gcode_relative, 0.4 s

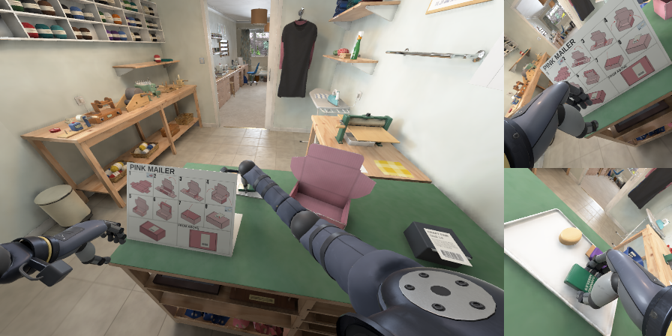R 727 -296 19, 1 0 -100, 88 -47 1, 40, tips 15 17 124, 21 72 126, 4 72 125, -13 71 121, -28 68 109. L 496 191 181, 11 -8 -99, -82 56 -14, 33, tips 15 -23 125, 21 -71 125, 4 -71 125, -13 -71 121, -27 -74 109. Base. Head -26 36. Camera 128 -38 614, 73 -35 -59, -44 -90 0

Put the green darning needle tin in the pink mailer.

T1 G91 G1 X-8.3 Y-7.1 Z50.4 A0.0 B-0.1 C-1.0 S25.5
T2 G91 G1 X0.0 Y0.0 Z0.0 A0.0 B0.0 C0.0 S33.5
